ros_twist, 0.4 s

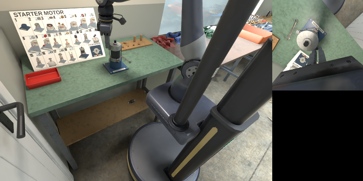R 449 257 1003, 0 0 -100, -88 48 0, 9. Base. Camera -227 519 1353, 59 -43 -69, -51 -85 9

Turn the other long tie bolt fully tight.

twist: {linear: {x: -0.014, y: 0.002, z: -0.001}, angular: {x: 0.00, y: 0.00, z: 1.61}}
gripper: {position: 0.024}
cmd_vel: {linear: {x: 0.000, y: 0.000}, angular: {z: 0.000}}
